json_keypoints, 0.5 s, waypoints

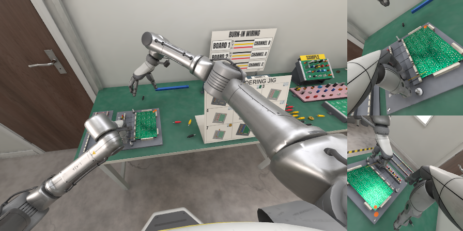R 724 56 148, -1 0 -100, -26 97 0, 104, tips 9 -10 133, 25 112 135, 6 113 135, -11 113 131. L 525 168 14, -12 -10 -99, -99 -8 13, 0, tips 18 -39 122, 19 -61 124, 7 -47 80, -11 -44 71. Base. Camera 134 -10 597, 65 -10 -75, -15 -99 0
{"right": {"points": [725.0, 55.7, 268.5, 739.9, -4.0, 148.4, 707.8, 115.4, 148.6], "thumb": [8.7, -10.1, 133.0], "index": [24.9, 112.3, 134.9], "middle": [6.5, 112.7, 135.3], "ring": [-11.4, 113.2, 131.3]}, "left": {"points": [539.5, 179.9, 132.9, 515.4, 167.3, 15.6, 535.2, 168.8, 13.1], "thumb": [17.8, -39.3, 122.0], "index": [19.0, -61.3, 123.5], "middle": [7.0, -46.8, 79.7], "ring": [-10.6, -43.6, 71.0]}, "base": [0.0, 0.0, 0.000]}

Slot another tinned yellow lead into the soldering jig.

{"right": {"points": [724.7, 56.3, 268.6, 739.0, -4.1, 148.6, 708.7, 115.9, 148.5], "thumb": [8.8, -9.9, 133.1], "index": [24.9, 112.2, 134.9], "middle": [6.5, 112.7, 135.4], "ring": [-11.4, 113.0, 131.4]}, "left": {"points": [542.5, 185.7, 149.6, 517.7, 172.7, 32.4, 538.1, 174.3, 29.7], "thumb": [18.0, -38.8, 122.1], "index": [19.0, -61.1, 123.7], "middle": [6.9, -46.8, 79.3], "ring": [-10.6, -43.6, 71.1]}, "base": [0.0, 0.2, 0.000]}
